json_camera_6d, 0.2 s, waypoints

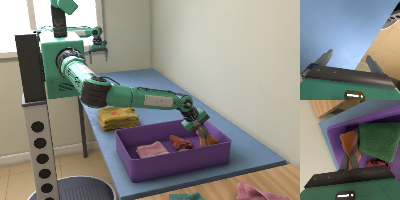R 248 155 1402, 56 70 46, -76 64 -5, 10. L -372 -284 2279, 1 94 35, -84 20 -51, 110. Base. Camera 740, -2 -94 -34
{"right": {"position": [0.248, 0.155, 1.402], "rotation": [0.327, 0.321, -0.889, -0.765, 0.643, -0.049], "gripper": 0.010}, "left": {"position": [-0.372, -0.284, 2.279], "rotation": [0.547, 0.288, -0.786, -0.837, 0.196, -0.511], "gripper": 0.110}, "base": [0.000, 0.000, 0.000]}

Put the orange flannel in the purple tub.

{"right": {"position": [0.241, 0.158, 1.399], "rotation": [0.327, 0.321, -0.889, -0.758, 0.650, -0.044], "gripper": 0.006}, "left": {"position": [-0.372, -0.284, 2.280], "rotation": [0.547, 0.287, -0.787, -0.837, 0.196, -0.511], "gripper": 0.110}, "base": [0.000, 0.000, 0.000]}
